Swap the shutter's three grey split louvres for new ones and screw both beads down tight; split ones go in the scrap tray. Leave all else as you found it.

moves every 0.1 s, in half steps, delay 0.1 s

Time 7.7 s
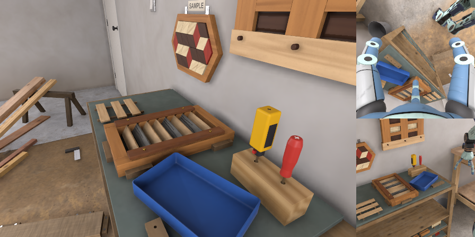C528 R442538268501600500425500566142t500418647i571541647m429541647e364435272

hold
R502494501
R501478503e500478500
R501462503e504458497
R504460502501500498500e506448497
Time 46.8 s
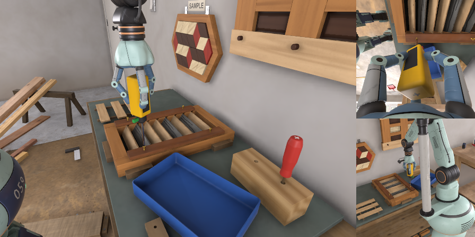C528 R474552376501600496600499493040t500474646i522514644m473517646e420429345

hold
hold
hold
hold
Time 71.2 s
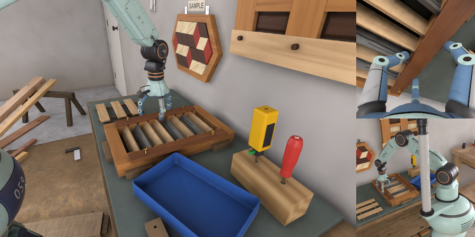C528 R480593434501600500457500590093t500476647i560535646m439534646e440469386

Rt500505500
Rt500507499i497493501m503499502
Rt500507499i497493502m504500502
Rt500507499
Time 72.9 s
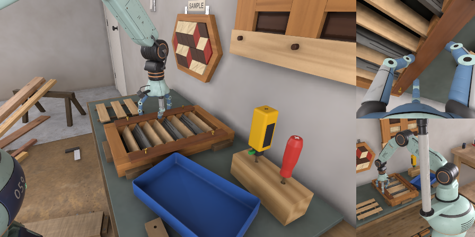C528 R480593434501600500457501590086t500490647i561537646m438538646e440469385

R500480500
R500482500
R499486502
R495490509
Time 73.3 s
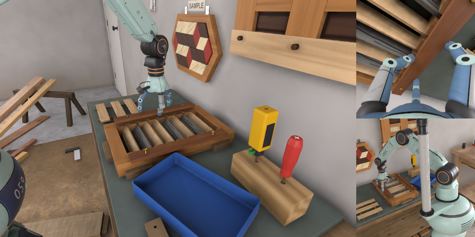C528 R480589434501600500456501590086t500490647i560537647m438538646e439467384

R492496514
R494500511
hold
hold
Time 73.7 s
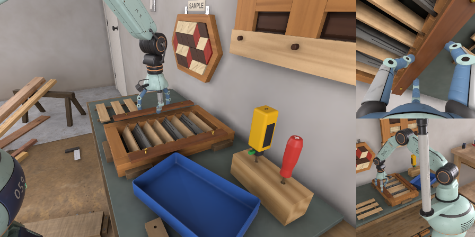C528 R479588436501600499456501590086t500490647i560537647m438538646e438467385

hold
R500502500
R500506500
R500510500
R500512500
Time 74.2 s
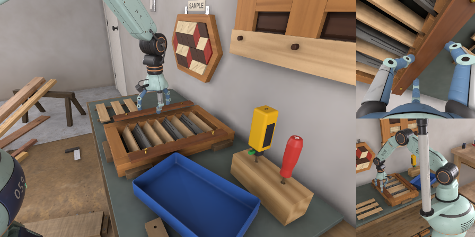C528 R479588436501600499457501590086t500490647i560537647m438538646e438467385

R500512500
R500514500
R500512500
R500508500
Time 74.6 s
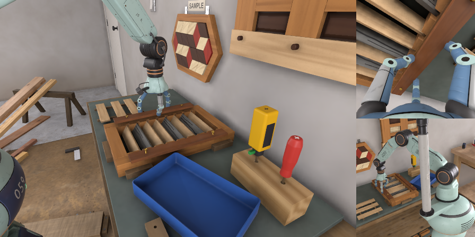C528 R479591436501600499457501590086t500490647i560537647m438538646e439469386

hold
hold
hold
Rt500497499i501501500m499500500
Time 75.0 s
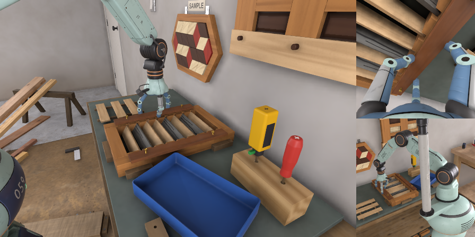C528 R479592436501600499457501590086t500490647i560537647m438538646e439470386

Ri500500501m500500501
Rt500497499m501500501
Rt500497499
Rt500497499i502501500m498501500
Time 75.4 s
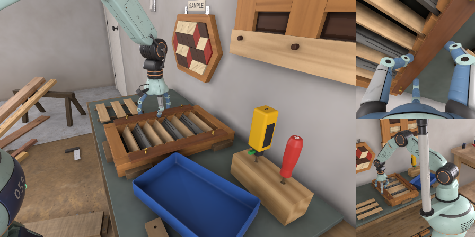C528 R479592436501600500457501590089t500486646i561537648m438538647e439469386

Rt500496499i503502499
Rt500494501i504502499m497501500
Rt500493502i504501499m497500500
Rt500493502
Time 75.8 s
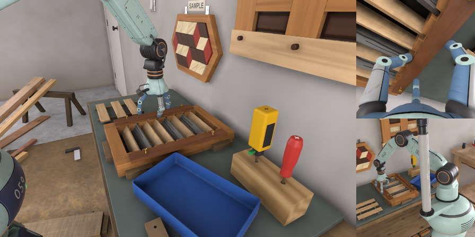C528 R479592436501600500457501590095t500482645i563539647m436539647e439469386

hold
Rt500498500i501499500
hold
hold
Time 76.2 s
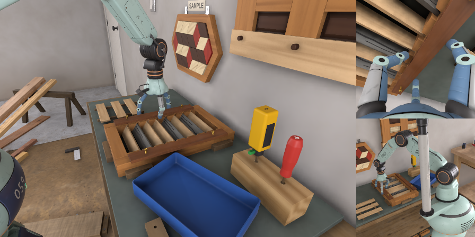C528 R479592436501600500457501590102t500475647i566538647m434539647e439469386

R499494502
R498486504500502500500
R495482502500512500500
R491482495502528501500
R485488490503556504500
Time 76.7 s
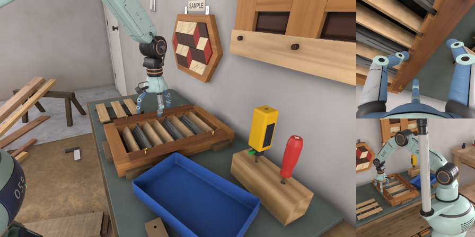C528 R478590436501600500460501592102t500476647i566538647m434539647e438468386

R478494486504578505500
R477498487505580503500
R480504487504570502500
R486512492503546504500
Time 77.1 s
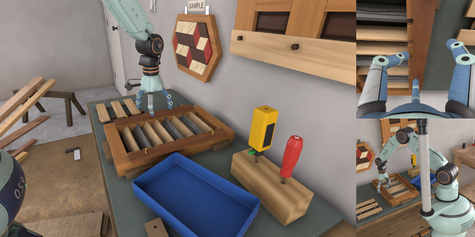C528 R474588434499600503509497600102t500476647i566538647m434539647e437463384

R493518496501520503500
R498516499500506500500
R500510500
R498504504
